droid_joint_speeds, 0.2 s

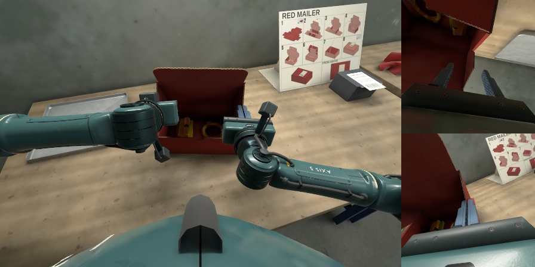R joints 46 36 -77 126 -26 -87 84, 499 -112 926, 98 -5 -18, -6 -100 -4, 2. L joints 71 37 -84 129 -163 95 90, 491 108 942, 84 3 -54, -7 100 -4, 66. Torso joints 340. Base. Head 0 48. Camera 108 0 1266, 67 0 -74, 0 -100 0

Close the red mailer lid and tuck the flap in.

[0.00, 0.00, 0.00, -0.01, 0.00, 0.00, 0.00, 0.96, 0.46, 0.35, -0.01, 0.34, 0.75, -0.07, -0.19, 0.40, 0.002, 0.000, 0.000, 0.00, 0.00, 0.00]
